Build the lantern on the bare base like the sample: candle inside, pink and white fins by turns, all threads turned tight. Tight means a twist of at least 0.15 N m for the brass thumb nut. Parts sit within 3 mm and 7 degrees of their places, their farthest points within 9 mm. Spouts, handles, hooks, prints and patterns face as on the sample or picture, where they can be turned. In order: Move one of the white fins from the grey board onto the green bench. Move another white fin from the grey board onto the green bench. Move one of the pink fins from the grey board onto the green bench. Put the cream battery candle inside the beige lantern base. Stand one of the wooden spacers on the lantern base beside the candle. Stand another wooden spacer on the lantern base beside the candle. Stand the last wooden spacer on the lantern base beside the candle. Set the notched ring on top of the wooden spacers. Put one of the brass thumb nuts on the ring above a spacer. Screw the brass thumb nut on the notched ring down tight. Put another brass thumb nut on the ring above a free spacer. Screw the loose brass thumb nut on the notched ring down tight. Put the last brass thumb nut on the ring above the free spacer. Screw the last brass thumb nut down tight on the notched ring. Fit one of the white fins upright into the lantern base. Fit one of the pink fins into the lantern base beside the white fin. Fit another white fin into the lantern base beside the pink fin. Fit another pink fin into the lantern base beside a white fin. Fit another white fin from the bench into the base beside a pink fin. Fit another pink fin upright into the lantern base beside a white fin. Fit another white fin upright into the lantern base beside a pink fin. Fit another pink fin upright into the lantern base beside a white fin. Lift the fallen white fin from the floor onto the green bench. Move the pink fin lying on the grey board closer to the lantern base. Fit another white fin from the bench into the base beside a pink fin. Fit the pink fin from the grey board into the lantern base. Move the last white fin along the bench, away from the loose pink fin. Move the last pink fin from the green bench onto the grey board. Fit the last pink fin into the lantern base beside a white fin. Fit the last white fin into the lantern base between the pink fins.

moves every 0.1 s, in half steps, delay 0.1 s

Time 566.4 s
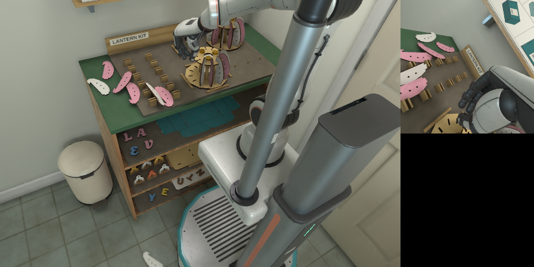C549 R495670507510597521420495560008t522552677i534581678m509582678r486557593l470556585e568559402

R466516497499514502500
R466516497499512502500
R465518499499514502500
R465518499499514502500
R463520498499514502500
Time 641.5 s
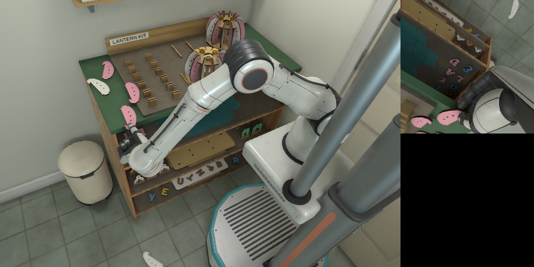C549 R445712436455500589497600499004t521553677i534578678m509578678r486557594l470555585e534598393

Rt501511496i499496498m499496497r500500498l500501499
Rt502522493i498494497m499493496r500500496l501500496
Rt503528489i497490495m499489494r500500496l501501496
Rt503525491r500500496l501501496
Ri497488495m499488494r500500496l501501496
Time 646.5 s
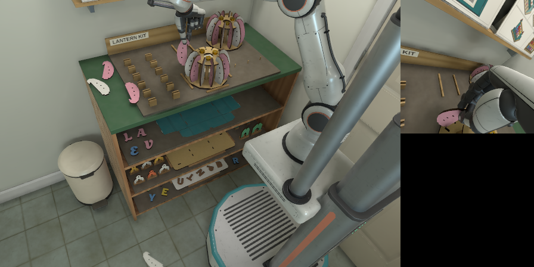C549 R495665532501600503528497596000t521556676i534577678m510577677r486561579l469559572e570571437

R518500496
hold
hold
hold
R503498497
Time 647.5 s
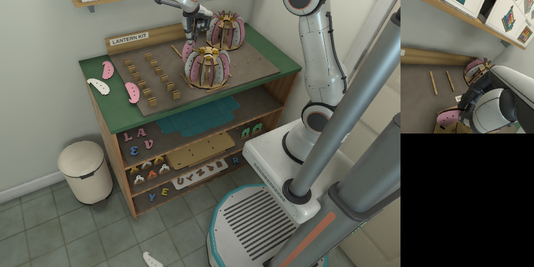C549 R499666532501600504530496595000t521556676i534577678m510577677r486561579l469559572e572570436

R509506498
R509506498
R509506496
R509506496
R509510496
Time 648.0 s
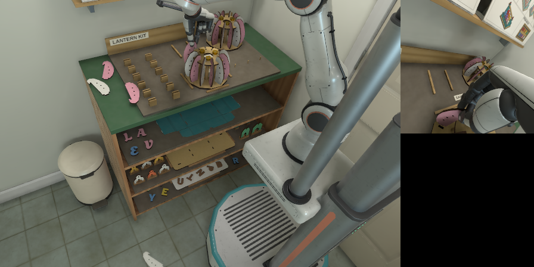C549 R500667531501600505531495595000t521556676i534577678m510578678r486561579l469559572e572570436

R511512497
R511512497
R509512496
R509512496
R509512496
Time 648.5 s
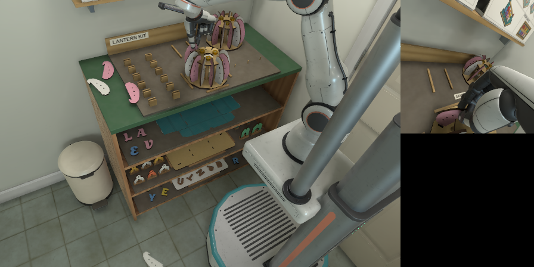C549 R502670531501600505531495595000t521556676i534577678m510578678r486561579l469559572e573570436

R507514498
R505514497
R502514499
R502512499
R502512499
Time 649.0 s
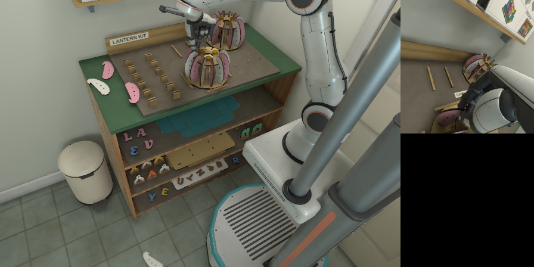C549 R502672531501600505531495595000t521556676i534577678m510578678r486561579l469559572e572570436

R502512499t505534485i496482492
R502514499
hold
hold
R502512499
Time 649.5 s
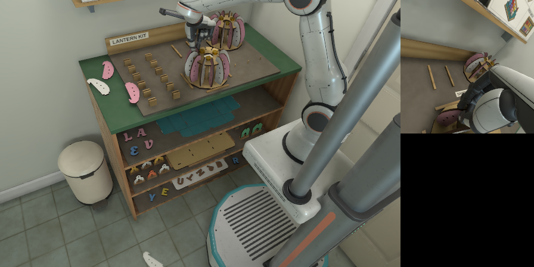C549 R502674531501600505531495595000t522556676i535576678m510577677r486561579l469559572e572570437

R503516497
R503518497
R502516499
R502510499
R503504497t503527489i496488495m498487494
Rt501509497i498496498m499495498
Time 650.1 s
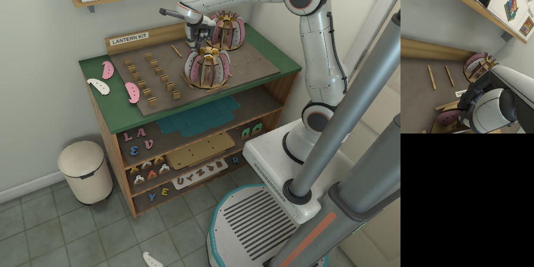C549 R502674531501600505531495595000t522556676i535576678m510578677r486561579l469559572e572570437

R502504499t500499500i500501500m500501500
Rt500499500
Rt500498500i501501500m500502500
Rt500498500i500502500m500502500
Rt500498500i500503500m500503500
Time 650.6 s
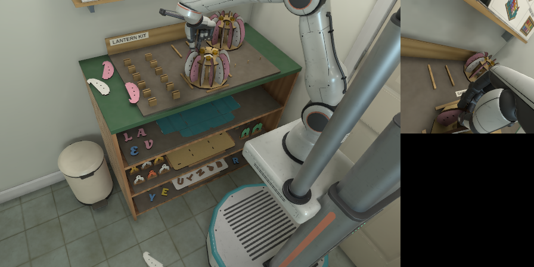C549 R502675531501600504531495595006t521553676i535579678m510581678r486561579l469559572e572571437

hold
R502496499m500501500r500498503l501498503
R502488499r500497503
R502476499r500498503l501498503
R502464499t500499500i499501500r500497504l501497504
R502456499r500499508l501499507
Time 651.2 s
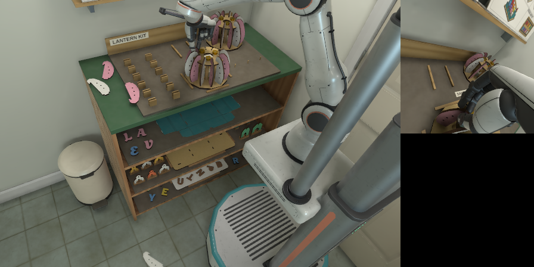C549 R502672531501600505531495595009t521552676i535581678m510582678r486559583l469557575e573570436

R502448499i499501500r500499508l500499506
R499446496499496498500t500497500i499503500m499503500l500500505
R485466469490480489500t500492500i499508500m499508500r500500503
R469492438483462479500t500486500i500513500m500514500r500500503l501500503
R459510412478448473500t500483500i500517500m500516500
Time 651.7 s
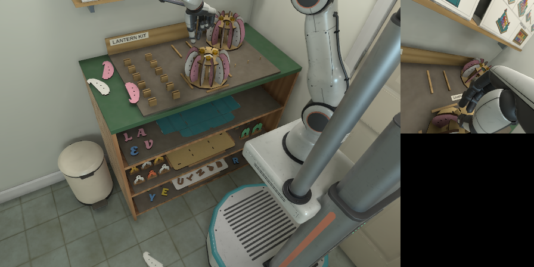C549 R500661526506600500521498598019t521546676i534587678m509587678r486557592l469555583e574568433

R456514401474442474500t500482500i500518500m500518500
R457516399469442477500m500512500
R458522395466444481500
R462530395465448484500
R465534398466452489500
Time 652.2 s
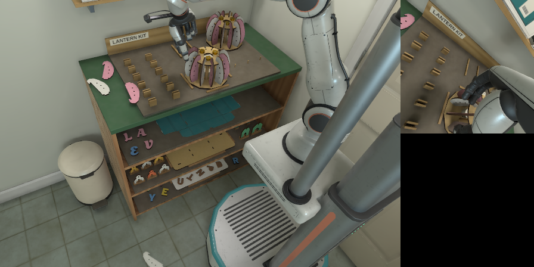C549 R490666499533593486472524593059t521526676i534607678m509607678r486557594l470555585e570569430

R470538397463452492500
R472540395462454494500
R472540397461454498500
R472542395463454500500
R474542396465456501500
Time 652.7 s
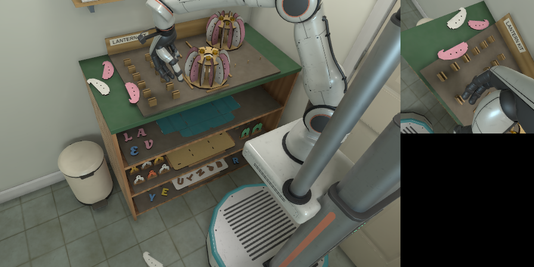C549 R482677470550583476439553559060t521526676i534607678m509607678r486557594l470555585e563573429

R476544396464456503500
R476544396463454507500
R477544394464456509500
R477544392466456510500
R477546392468454512500
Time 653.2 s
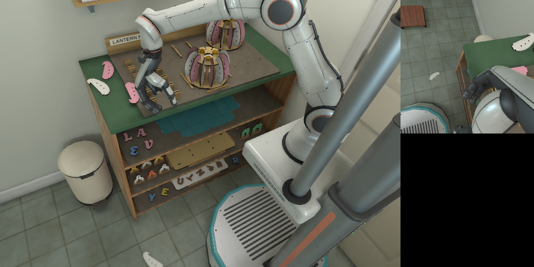C549 R475688442559577475422562509060t521526676i534607678m509607678r486557594l470555585e553579428

R478546395469456516500
R480544395470456519500
R483542394472456521500
R483542394471456523500
R483544394472458526500
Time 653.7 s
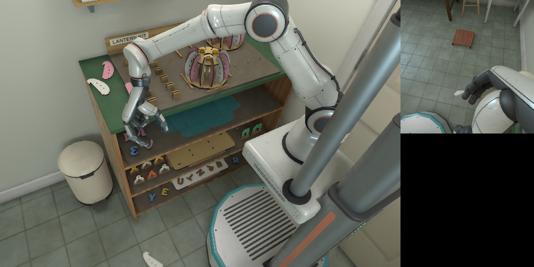C549 R469700413558579481422547458060t521526676i534607678m509607678r486557594l470555585e544586424

R482544396474460526500
R484544396474462528500
R484544398473464530500
R486544405477470531500
R490544414480474528500
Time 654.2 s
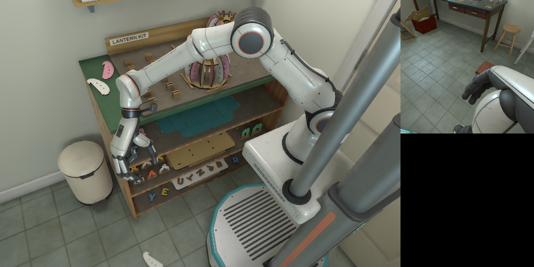C549 R464713385544588482439515422060t521526676i534607678m509607678r486557594l470555585e536594417

R495550441485482519500
R496558468491492510500
R499564487495500505500
R501566498497502503500
R503566503
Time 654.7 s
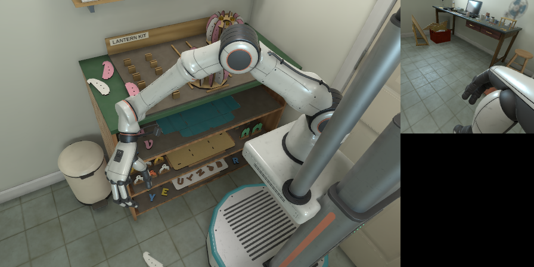C549 R462728374536591479448501415060t521526676i534607678m509607678r486557594l470555585e529604414

R503566503
R502566501
R502564501
R502566501
R502566501
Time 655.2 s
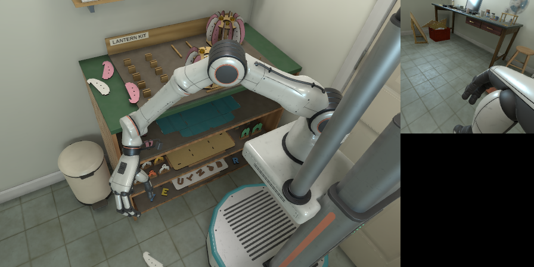C549 R462746374536591478447500415060t521526676i534607678m509607678r486557594l470555585e523616415

R504564501
R502562501
R502564501
R502566501
R502564499
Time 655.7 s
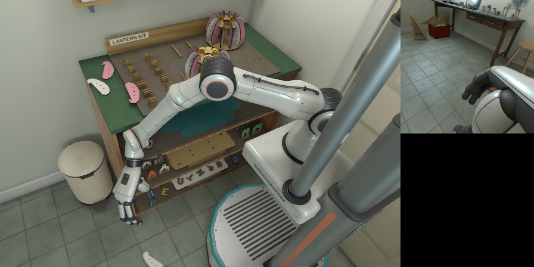C549 R462764374536591479447501415060t521526676i534607678m509607678r486557594l470555585e519631415

R502562499
R500548500
R500532500
R500514500
R502504501
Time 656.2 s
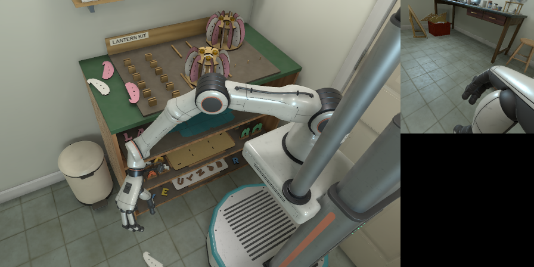C549 R462778374536591478447500415060t521526676i534607678m509607678r486557594l470555585e518641415

hold
hold
Rt501498501i500502501m500499500
Rt500490502i498512503m499487495
Rt500476502i494525502m498465471
Rt500467499i491533498m499457442
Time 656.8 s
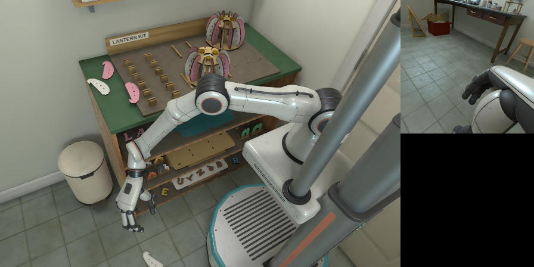C549 R462778374535591478447500415066t521520678i533615680m508600675r486557594l470555585e518641415

Rt501470497i492525497m501469441
Rt500480496i493517496m501489464
Rt500491498m501498487
Rm500500493
Rm500501494
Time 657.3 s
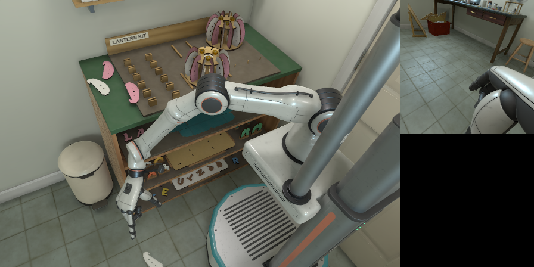C549 R462778374535591478447500415099t521484675i521648676m508561611r486557594l470555585e518641415

hold
R502500501
R502504501
R502510501e500514500
R502518499e500522500
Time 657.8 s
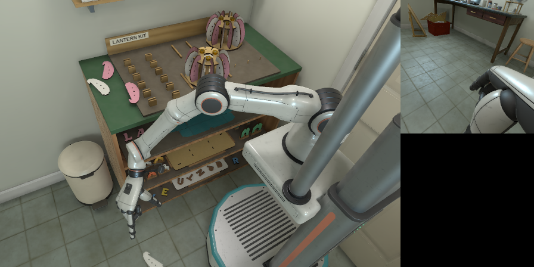C549 R462779374535591478447500415100t521484675i521649676m508562606r486557594l470555585e518642416

R502524499e500528500
R502528501e500534500
R502536501e500540500
R502540501e500546500
R500546500e500550500
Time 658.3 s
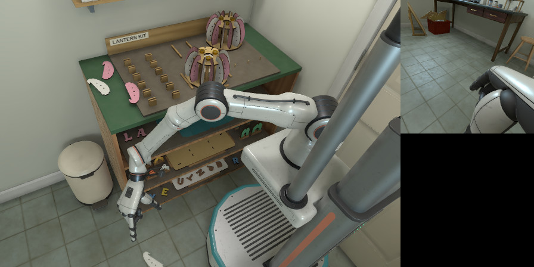C549 R462788374535591478447500415100t521484675i521649676m508562606r486557594l470555585e518652415

R502552501e499556498
R502550501e500552500
R502544501e500548500
R500538500e500544500
R501542498e501546498
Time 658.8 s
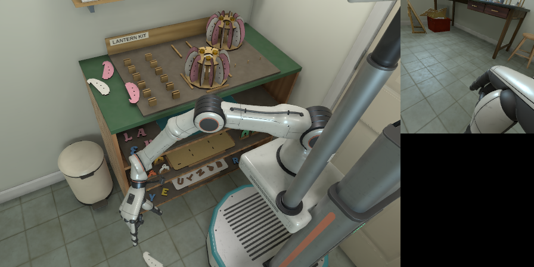C549 R462801374535591478447500415100t521484675i521649676m508562606r486557594l470555585e518665416

R501542498e501546498
R502546501e501548498
R502544501e500550500
R502544501e500548500
R500542500e500548500
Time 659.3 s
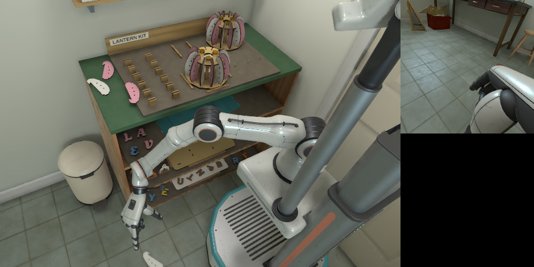C549 R462813374535591478447500415100t521484675i521649676m508562606r486557594l470555585e518678415

R500544500e500548500
R502542501e500546500
R502542501e500546500
R500542500e500548500
R502546501e500550500
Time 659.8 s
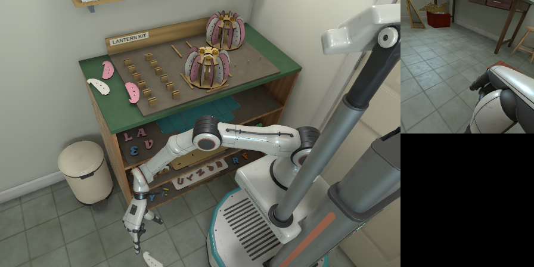C549 R462826374535591478447500415100t521484675i521649676m508562606r486557594l470555585e518690416

R502542499e500546500
R502542499e500546500
R500544500e500548500
R502546501e500550500
R500544500e500548500
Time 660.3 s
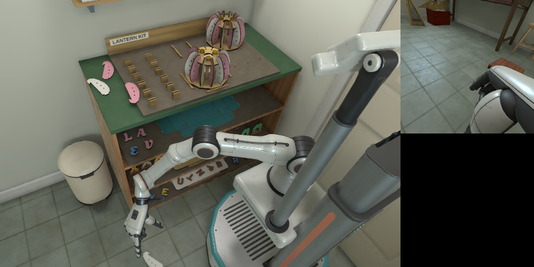C549 R462838374535591478447500415100t521484675i521649676m508562606r486557594l470555585e518703415

R500542500e500548500
R500542500e500546500
R502542501e500546500
R502540501e500544500
R500542500e500546500
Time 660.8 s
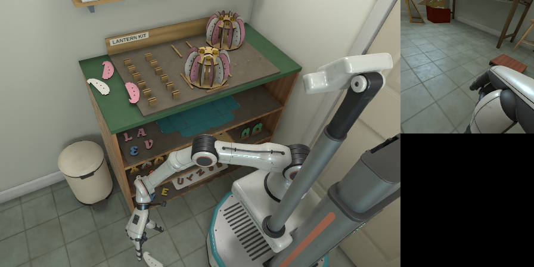C549 R462851374535591478447500415100t521484675i521649676m508562606r486557594l470555585e518715416

R500544500e500548500
R502544499e500548500
R502544501e500548500
R500542500e500548500
R500542500e500546500
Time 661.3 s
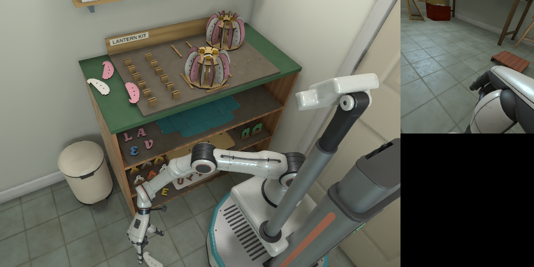C549 R462863374535591478447500415100t521484675i521649676m508562606r486557594l470555585e518727416

R500542500e500546500
R500542500e500546500
R502538501e500542500
R502532501e500536500
R500524500e500528500
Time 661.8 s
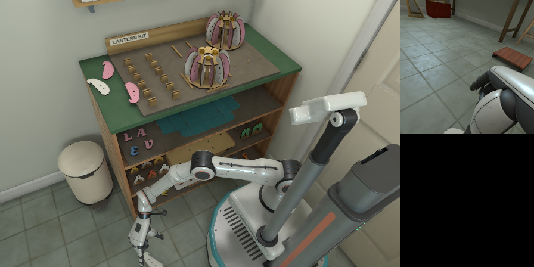C549 R462874374535591478447500415100t521484675i521649676m508562606r486557594l470555585e518738415

R501518498e500522500
R501512498
R502506501
hold
hold
